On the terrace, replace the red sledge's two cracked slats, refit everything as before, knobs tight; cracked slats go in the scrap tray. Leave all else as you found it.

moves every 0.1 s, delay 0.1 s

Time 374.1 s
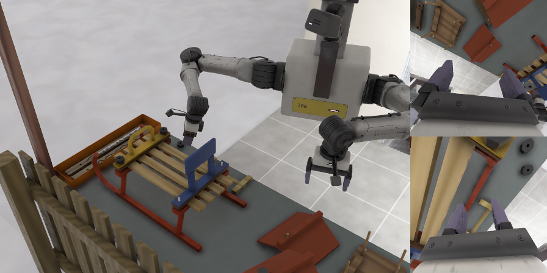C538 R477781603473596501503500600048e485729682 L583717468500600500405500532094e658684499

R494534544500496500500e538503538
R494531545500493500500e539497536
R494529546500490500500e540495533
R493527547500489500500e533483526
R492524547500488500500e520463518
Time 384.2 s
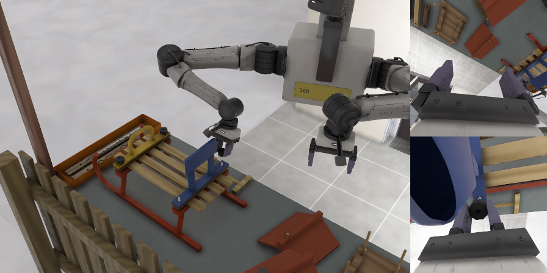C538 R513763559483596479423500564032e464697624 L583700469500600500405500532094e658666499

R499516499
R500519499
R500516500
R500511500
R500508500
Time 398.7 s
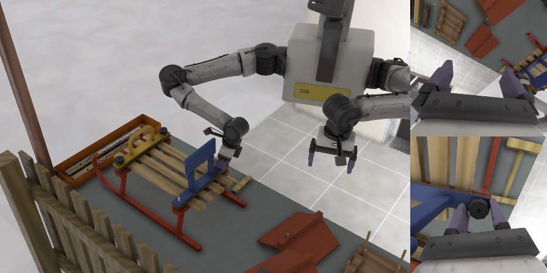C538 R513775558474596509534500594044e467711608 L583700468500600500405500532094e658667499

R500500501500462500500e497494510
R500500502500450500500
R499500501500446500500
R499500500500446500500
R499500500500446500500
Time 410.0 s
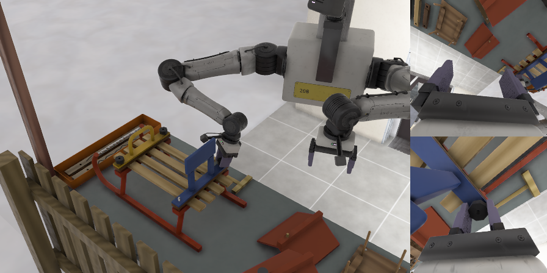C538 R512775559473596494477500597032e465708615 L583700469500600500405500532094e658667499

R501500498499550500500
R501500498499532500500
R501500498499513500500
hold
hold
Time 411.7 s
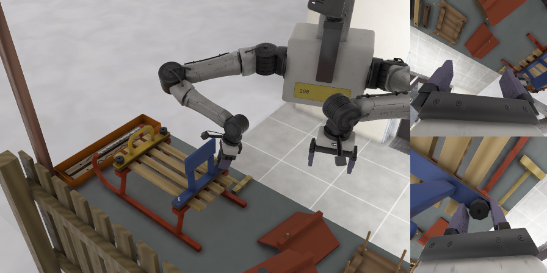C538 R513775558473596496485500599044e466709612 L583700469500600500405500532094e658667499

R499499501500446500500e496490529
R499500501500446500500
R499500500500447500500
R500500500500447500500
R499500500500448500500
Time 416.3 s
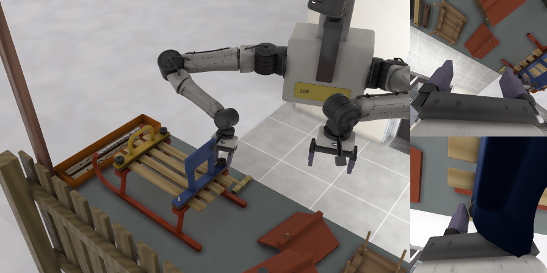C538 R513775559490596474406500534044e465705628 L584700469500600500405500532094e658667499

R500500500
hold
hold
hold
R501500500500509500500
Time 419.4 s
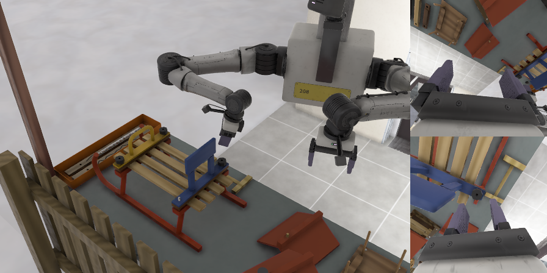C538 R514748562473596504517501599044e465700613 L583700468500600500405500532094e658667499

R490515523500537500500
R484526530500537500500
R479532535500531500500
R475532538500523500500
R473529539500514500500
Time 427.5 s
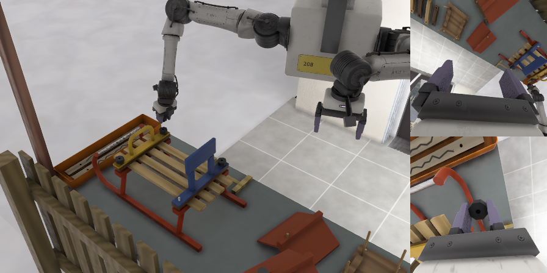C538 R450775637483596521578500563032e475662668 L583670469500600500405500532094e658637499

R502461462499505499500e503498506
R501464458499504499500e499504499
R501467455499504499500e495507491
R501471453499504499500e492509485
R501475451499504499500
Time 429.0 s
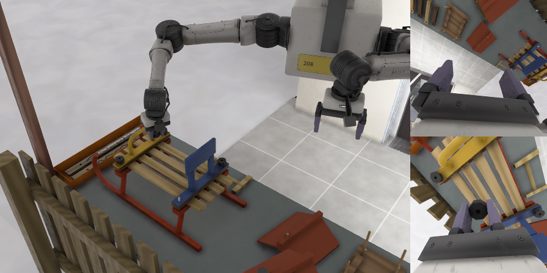C538 R450742561490597521591500542032e465677630 L583670469500600500405500532094e658637499

R514495448501506501500e506506448
R518496449501506501500
R520496449501505501500
R523500450501506501500
R524505452500507500500
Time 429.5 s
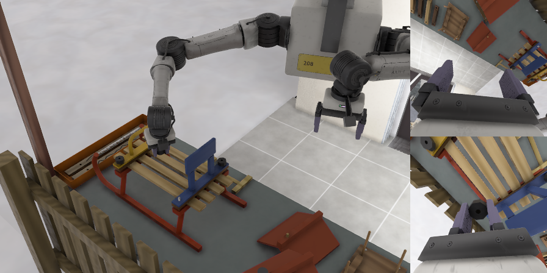C538 R458739533492596525594500533032e468680602 L583670469500600500405500532094e658636499

R524514458500507500500
R522523465500508500500
R519535478500508500500
R515542488500508500500
R509540497500507501500
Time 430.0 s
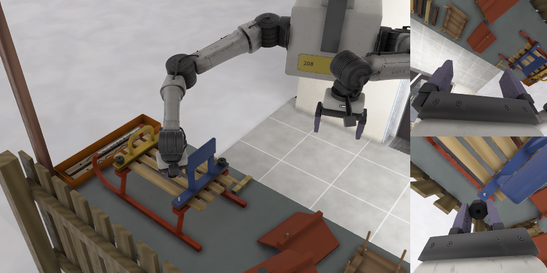C538 R469749513495596527598499519032e478687580 L583670468500600500405500532094e658636499

R505531501500505501500
R502517502
R501507501500501500500
hold
hold
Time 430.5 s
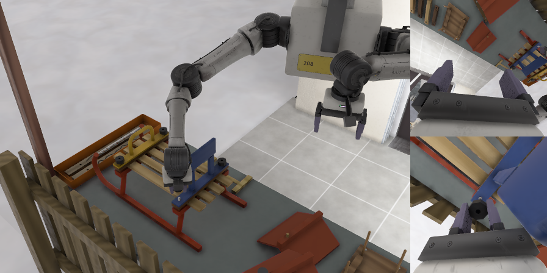C538 R472762512497596527599500512032e481694577 L583670469500600500405500532094e658636499

hold
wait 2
R500504501500496500500
R500509501500492500500
R501512501500487500500
R501513501499484500500
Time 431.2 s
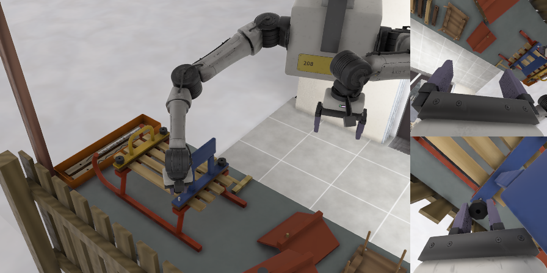C538 R472764512495596527598500519032e482694577 L583670469500600500405500532094e658636499

R500513501500483500500
R500513501500484500500
R501510499500488500500
R501508500500493500500
R500507500500497500500
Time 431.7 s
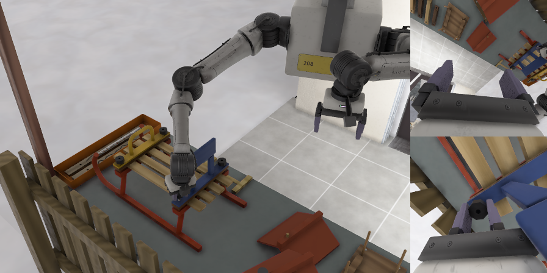C538 R472771513488596524590500544032e482697577 L583670469500600500405500532094e658636499

R500507500
R500507500
R500506500
R500504500
hold
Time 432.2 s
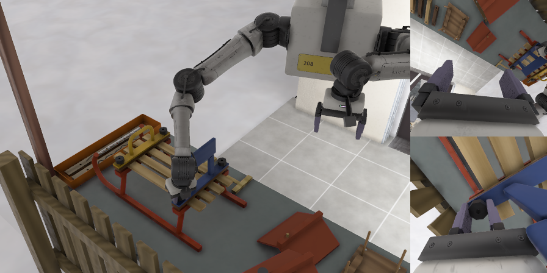C538 R472774513487596524589500546032e483698577 L583670469500600500405500532094e658636499

hold
R500501500500522499500
R500501500500544499500
R500501500500554499500
R500501500500555499500
R500501500500556499500
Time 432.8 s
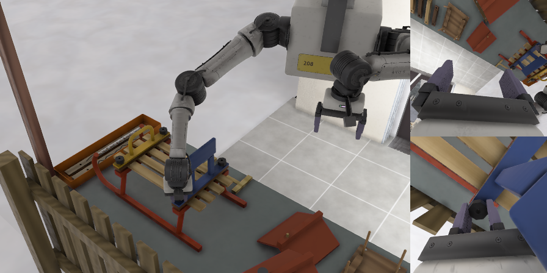C538 R472774513500596527600500498032e485700575 L583670468500600500405500532094e658637499

R500501500500556499500
R500501500500555499500
R500501500499555499500
R500501500499555500500
R500501500500555499500
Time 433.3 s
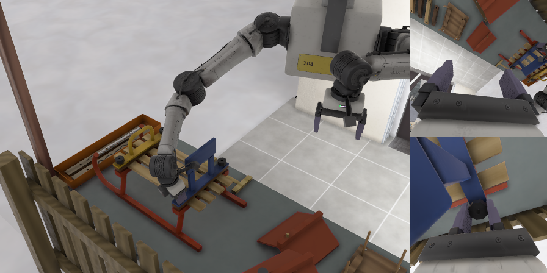C538 R472774513523596514552500415032e483702580 L583670469500600500405500532094e658636499

R500501500500555499500
R500501501499552500512e485499526
R500501501500534500500
hold
R500501500
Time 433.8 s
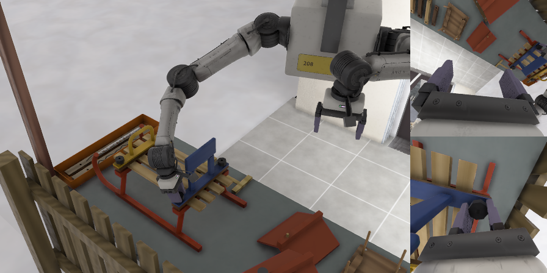C538 R472774513526596491469500405033e477702592 L583670469500600500405500532094e658637499

R499500500499500500500
hold
R500500500500497500500
R500500499500478500500
R500500499500458500500
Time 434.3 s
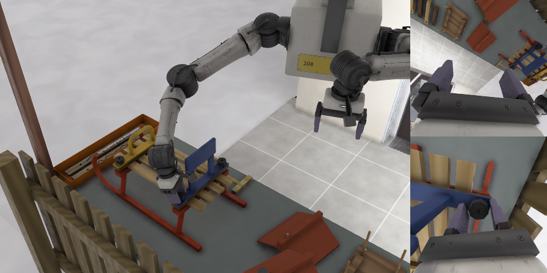C538 R472774513526596491468500405044e477703592 L583670469500600500405500532094e658637499

R501500498500448500500
R501500499500446500500
R500500499500446500500
R500500500500446500500
R500500500500446501500
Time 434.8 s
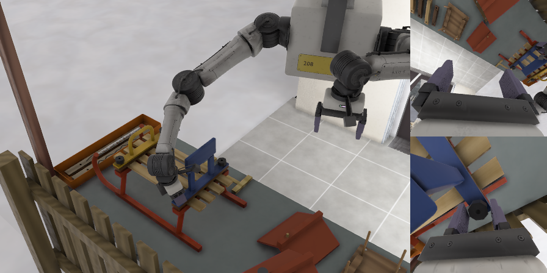C538 R472775513524596514552499415044e483702580 L583670469500600500405500532094e658637499

R501500500499446501500
R501500500500446500500
R500500500500446500500
R500499499500446500500
R500500500500450500479
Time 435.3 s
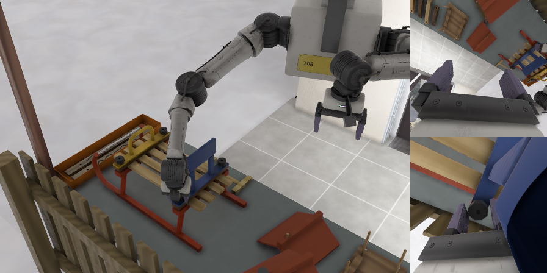C538 R472774512501596527600500496044e485700575 L583670468500600500405500532094e658637499

R501500501500468500500
R500500500500488500500
hold
hold
hold
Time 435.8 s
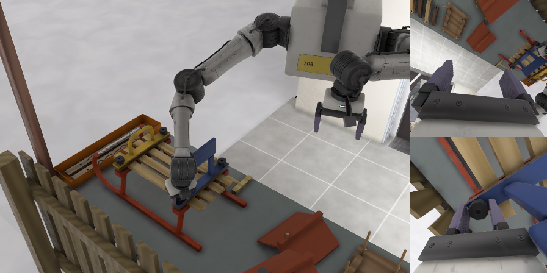C538 R472774512488596525590500543036e484699576 L583670469500600500405500532094e658637499

hold
hold
R500500500500504500500
R500500500500522500500
R499500500500542500500
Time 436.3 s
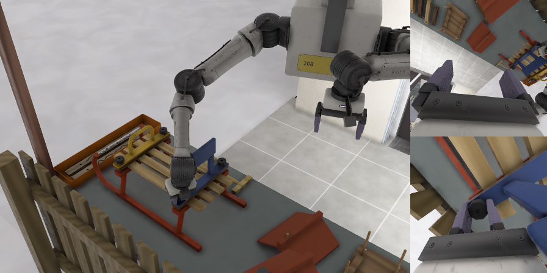C538 R472774512490596525592500538032e484699576 L583670469500600500405500532094e658637499

R499500500500552500500
R499500501500553500500
R499500501500553500500
R499500501500554500500
R500500501500554500500
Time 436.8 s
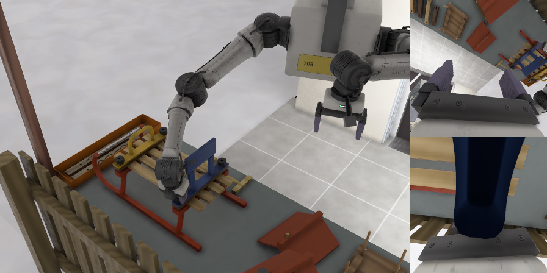C538 R472774512514596523585500448032e486701575 L583670468500600500405500532094e658637499

R500500501500554499500
R500500501500554499500
R500500501500553500500
R500500501500553500500
R500500501500550499500e486497525
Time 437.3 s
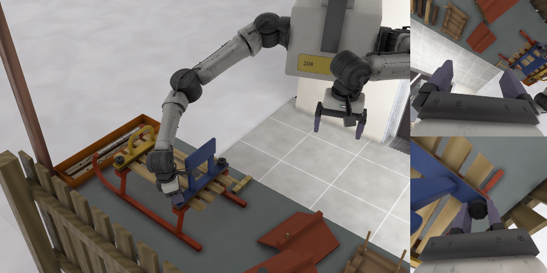C538 R472774513527596501504500400032e480703585 L583670469500600500405500532094e658637499

R500500501500532499500
hold
R500500500500502500500
hold
hold
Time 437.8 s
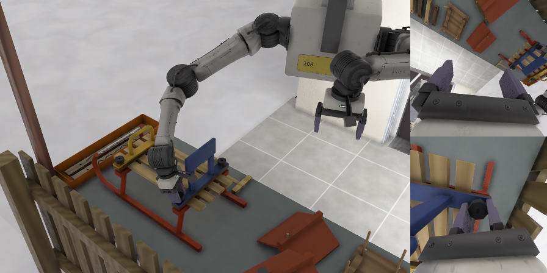C538 R472774513526596490466500406032e477702592 L583670468500600500405500532094e658637499

R500500500500499500512
hold
hold
hold
hold
hold
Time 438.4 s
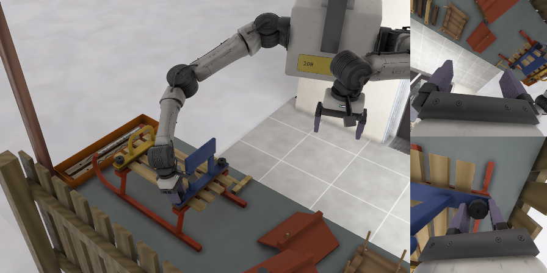C538 R472774513526596491467500406044e477702592 L583670469500600500405500532094e658637499

R500500500500497500500
R500500500500479500500
R500500499500458500500
R501500498500448500500
R501500499500446500500
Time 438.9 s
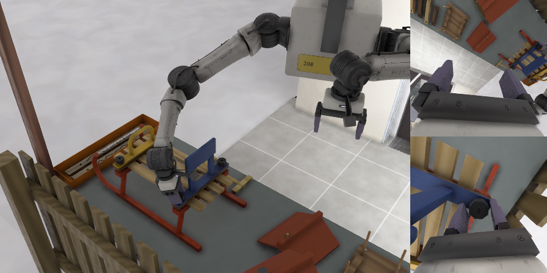C538 R472775513528596499496500400044e479703588 L583670469500600500405500532094e658637499

R500500500500446500500
R500500500500446500500
R501500499500446501500
R501500499499446501500
R501500500500446500500
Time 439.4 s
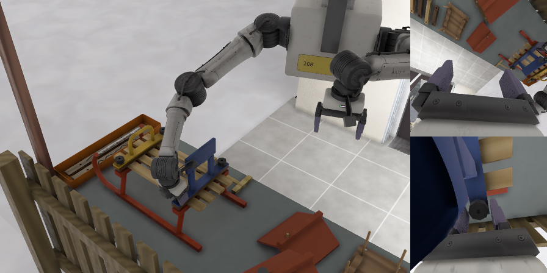C538 R472775513516596522581500441044e485702576 L583670468500600500405500532094e658637499

R500500500500446500500
R500500500500446500500
R500500501500450500479
R501500501500468500500
R500500500500488500500
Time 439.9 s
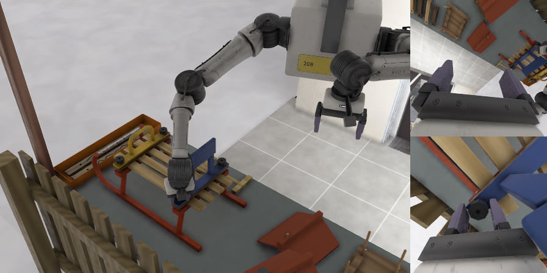C538 R472775513491596526594500533044e484699576 L583670469500600500405500532094e658637499

hold
hold
R501500500
hold
hold
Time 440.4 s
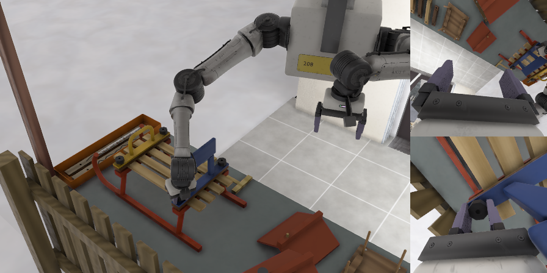C538 R472775513488596525590500543032e484699576 L583670469500600500405500532094e658637499

R500500500500504500500
R500500500500522500500
R500500500500541500500
R500500500500552500500
R499500500500554500500
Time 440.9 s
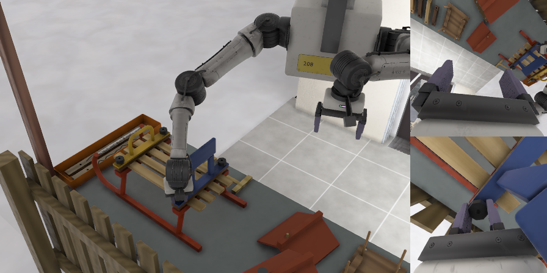C538 R472775513499596527600500504032e485700575 L583670468500600500405500532094e658637499

R499500500500553500500
R499500500500553500500
R499500500500554499500
R499500500500554499500
R499500501500554500500
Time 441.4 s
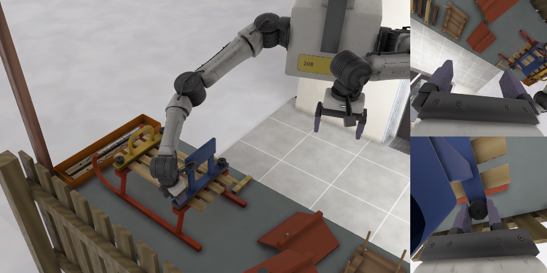C538 R472775513522596516559500419032e484702578 L583670469500600500405500532094e658637499

R499500501500554500500
R499500501500554500500
R499500501500550500512
R499500501500532500500
hold
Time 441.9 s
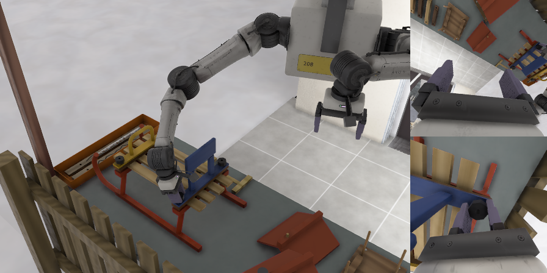C538 R472775513526596492470500404032e478703591 L583670469500600500405500532094e658637499

hold
hold
hold
R501500500500497500500
R501500499500478500500
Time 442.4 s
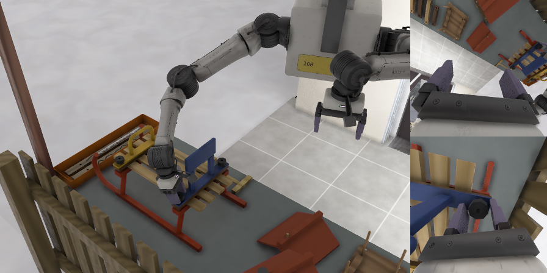C538 R472775513526596491467500406044e477703592 L583670469500600500405500532094e658637499

R500500499500458500500
R501500498499448500500
R500500499500446500500
R500500500500446500500
R500500499500446500500
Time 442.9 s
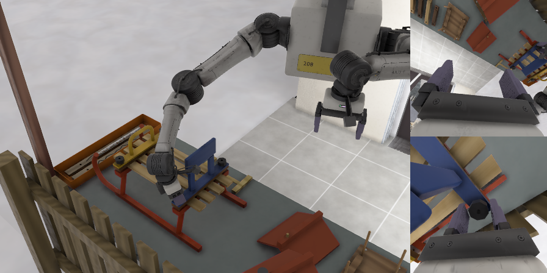C538 R472775513525596512544500410044e482703582 L583670469500600500405500532094e658637499

R501500500500446501500
R501500500500446501500
R501500500500446500500
R501500499500446500500
R500500500500446500500
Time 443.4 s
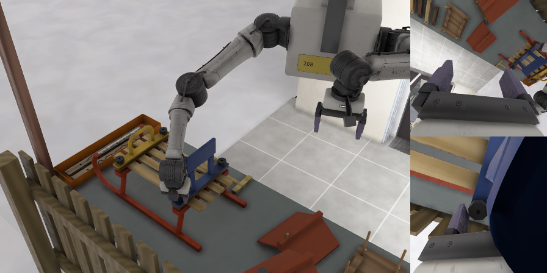C538 R472775513504596527599500487044e486701575 L583670468500600500405500532094e658637499

R500500500500450500500
R500500501500468500500
hold
hold
hold
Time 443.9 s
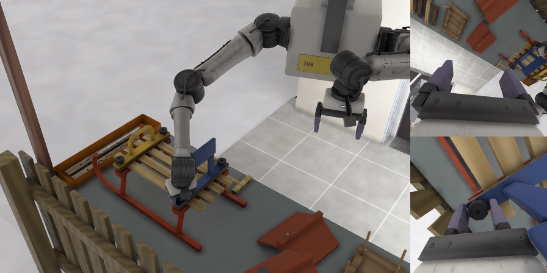C538 R472775513488596525590500543044e484699577 L583670469500600500405500532094e658637499

R501500500500500500479
hold
R500500500
hold
hold
hold
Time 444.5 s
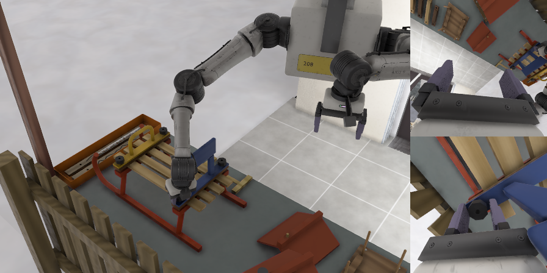C538 R473775513488596525590500543038e484699577 L583670469500600500405500532094e658637499

hold
hold
R500500500500504500500
R500500500500522500500
R500500500500542499500
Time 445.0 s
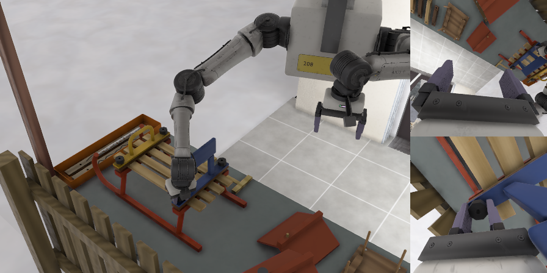C538 R472775513488596525591500542032e484699577 L583670469500600500405500532094e658637499

R499500500500552499500
R499500500500554499500
R499500500500554499500
R499500500500554499500
R499500500499553499500
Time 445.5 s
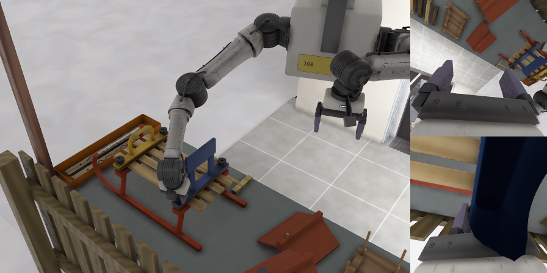C538 R472775513512596525590500456032e486702575 L583670469500600500405500532094e658637499

R499500500499553500500
R499500501500554500500e487499522
R499500501499554500500
R499500501499554500500
R499500501499550499512
